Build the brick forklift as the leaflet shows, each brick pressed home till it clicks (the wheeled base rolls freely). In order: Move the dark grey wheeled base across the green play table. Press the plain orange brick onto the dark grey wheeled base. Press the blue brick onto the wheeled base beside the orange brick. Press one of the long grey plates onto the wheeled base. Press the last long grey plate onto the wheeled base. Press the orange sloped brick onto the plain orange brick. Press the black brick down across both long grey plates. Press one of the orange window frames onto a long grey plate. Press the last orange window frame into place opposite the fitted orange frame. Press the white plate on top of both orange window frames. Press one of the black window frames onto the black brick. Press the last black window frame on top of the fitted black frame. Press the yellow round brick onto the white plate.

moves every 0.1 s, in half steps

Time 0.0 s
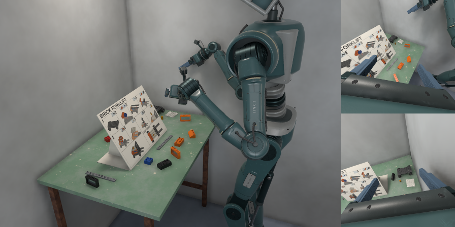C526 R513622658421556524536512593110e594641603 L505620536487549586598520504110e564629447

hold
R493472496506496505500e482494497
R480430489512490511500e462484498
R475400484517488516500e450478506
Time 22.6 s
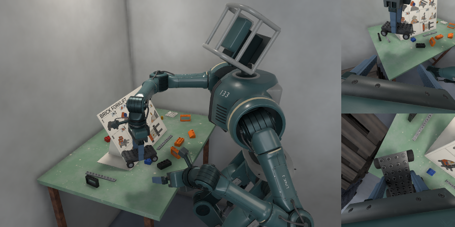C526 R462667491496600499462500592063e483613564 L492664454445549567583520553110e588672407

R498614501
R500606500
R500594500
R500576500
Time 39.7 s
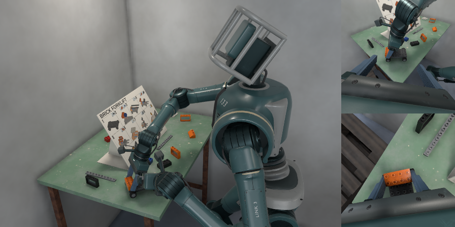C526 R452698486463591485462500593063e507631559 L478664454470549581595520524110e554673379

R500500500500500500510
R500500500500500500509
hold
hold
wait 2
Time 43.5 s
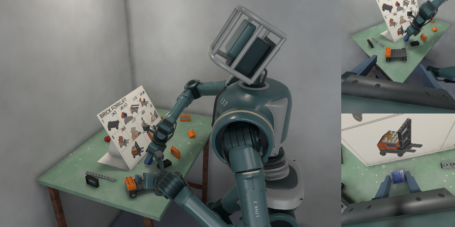C526 R467702537459590517538499593040e526632590 L478664454470549581595520524110e554672379

hold
hold
R500500500500500500460
hold
hold
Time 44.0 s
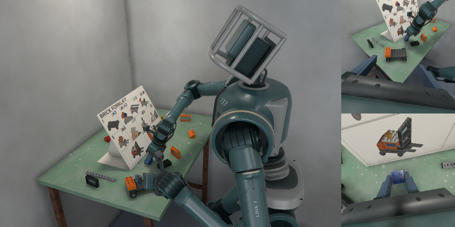C526 R467703537459590517538499593031e526632590 L478664454470549581595520524110e554672379

hold
hold
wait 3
R500476500
R499452496
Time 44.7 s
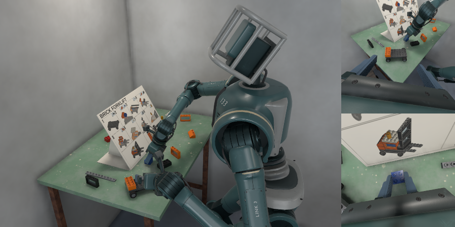C526 R467701537459590517538500593031e526631590 L478664454470549581595520524110e554672379

R496430480500492500500
R495422460500482500500e481458493
R491434440500472500500e474464482
R489456424500466500500e468478470
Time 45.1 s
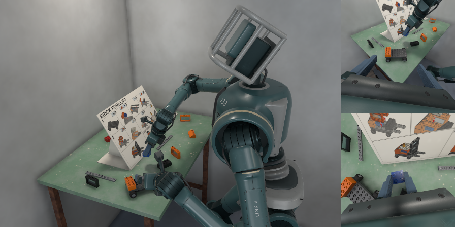C526 R466687530458590512527500596031e522624589 L479664454470549582595520524110e554672379

R487478418500462500500e466486462
R486486417500462500500
R489492418500462500500
R489494418498462501500
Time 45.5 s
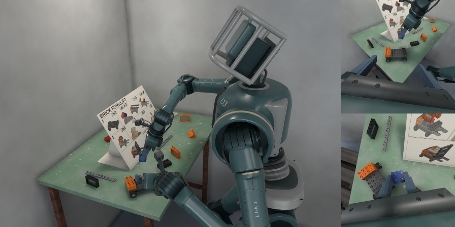C526 R463683513456590501500499600031e515622581 L478664454470549581595520524110e554673379

R489496420498462501500
R490496422500464500500
R492500427500468500500
R492506438498472501500
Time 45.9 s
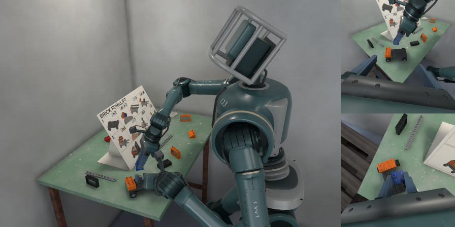C526 R461682496458590489474499597031e510622572 L478664454470549581595520524110e554673379

R495518456498478501500
R496526470500486500500
R497526484500492500500
R500518494
